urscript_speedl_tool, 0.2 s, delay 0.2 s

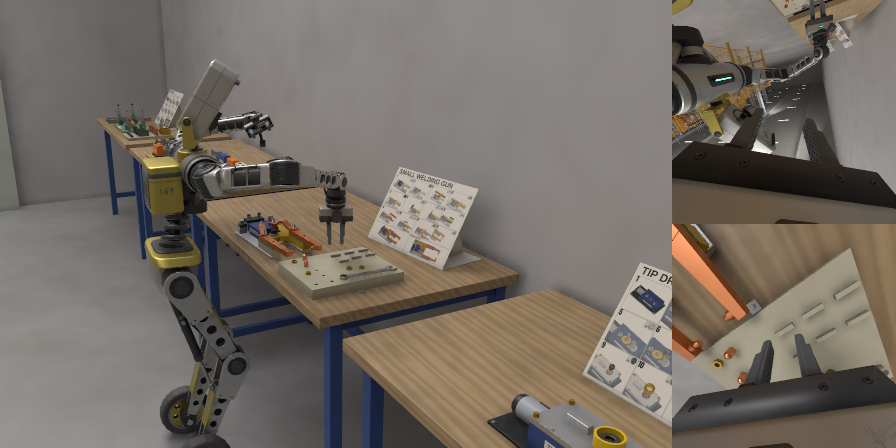R 0 720 2090, 0 100 0, 99 0 12, 31. L -293 421 2529, 20 6 -98, 89 -43 16, 56. Base. Camera 1664, 0 30 95, 100 0 0

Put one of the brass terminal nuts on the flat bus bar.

speedl(in_tool([-0.155, 0.046, 0.019, -0.03, -0.01, -1.22]), a=5) # right
rq_move(184) # right
speedl(in_tool([0.000, 0.000, 0.000, 0.00, 0.00, 0.00]), a=5) # left
rq_move(125) # left
set_base([0.000, 0.000, 0.00])
